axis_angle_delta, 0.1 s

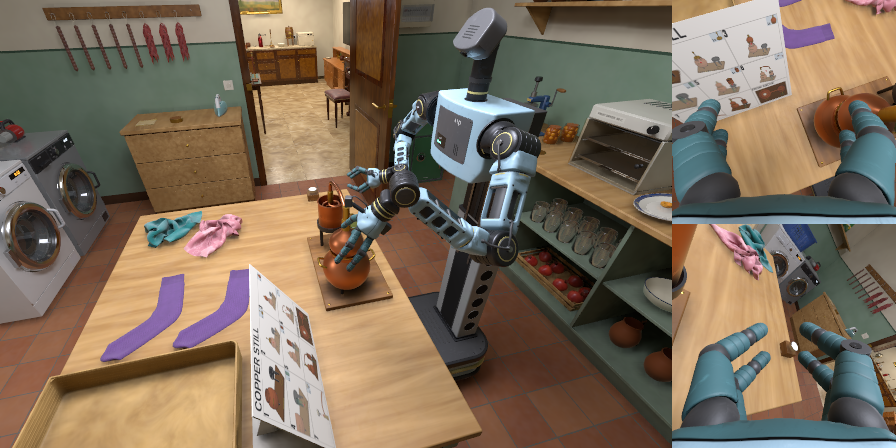R 375 -292 230, 83 -49 -27, -15 -66 74, 32, tips 18 -24 131, 19 24 131, -19 24 131, -19 -24 131. L 551 280 343, 56 -22 -80, -35 -94 1, 112, tips 19 74 127, 19 -73 127, -19 -73 127, -19 73 127. Base. Camera 722 919 867, -18 -80 -57, -97 23 -2

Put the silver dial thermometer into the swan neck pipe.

right position: 2.6 -5.8 -2.4; rotation: 0.84 0.11 -0.53 13.1; gripper: 3.3; index: 0.0 0.0 0.0; middle: 0.0 0.0 0.0; ring: 0.0 0.0 0.0
left position: 0.0 0.0 0.0; gripper: 11.1; index: 0.0 0.0 0.0; middle: 0.0 0.0 0.0; ring: 0.0 0.0 0.0
base: 0.0 0.0 0.0
